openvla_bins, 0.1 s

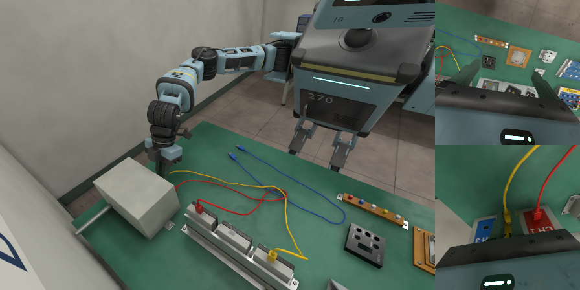R -176 101 639, -14 89 43, 82 35 -46, 14. L 492 -2 348, 4 75 66, 81 36 -46, 110. Base. Camera 536, -4 -75 -66

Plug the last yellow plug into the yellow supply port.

127 129 127 128 128 128 0 128 128 128 128 128 128 255 128 128 128
